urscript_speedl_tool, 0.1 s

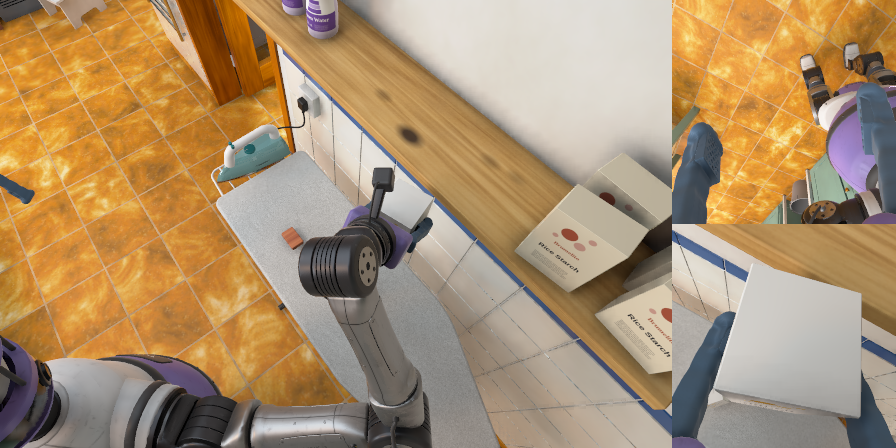R 90 526 287, 46 62 64, 81 0 -58, 63. L -697 645 416, 0 100 0, 99 0 -14, 100. Camera 2010, -2 89 46, 100 2 0

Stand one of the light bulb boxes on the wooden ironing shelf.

speedl(in_tool([0.199, 0.105, -0.090, -0.35, 0.02, 0.31]), a=5) # right
rq_move(110) # right
speedl(in_tool([0.000, 0.000, 0.000, 0.00, 0.00, 0.00]), a=5) # left
rq_move(0) # left
